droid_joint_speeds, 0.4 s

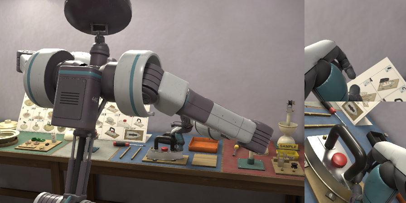R joints 62 53 -61 113 52 -55 16, 643 -157 59, -1 -1 -100, 78 63 -1, 0, tips 24 45 133, 27 70 136, 9 55 89. L joints 117 54 -101 106 37 -56 74, 849 246 343, 36 2 -93, -93 -4 -37, 5, tips 25 -40 134, 26 -77 136, 9 -54 92. Torso joints 507. Base. Camera -988 -625 677, 92 35 -20, 36 -93 0

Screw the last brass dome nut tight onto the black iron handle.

[-0.10, -0.02, 0.08, 0.09, -0.34, -0.13, 0.49, 1.00, 0.000, 0.000, 0.000, 0.000, 0.000, 0.000, 0.000, 0.000, 0.000, 0.00, 0.00, 0.00, 0.00, 0.00, 0.00, 0.00, 0.96, 0.000, 0.000, 0.000, 0.000, 0.000, 0.000, 0.000, 0.000, 0.000, 0.000, 0.000, 0.000, 0.000]
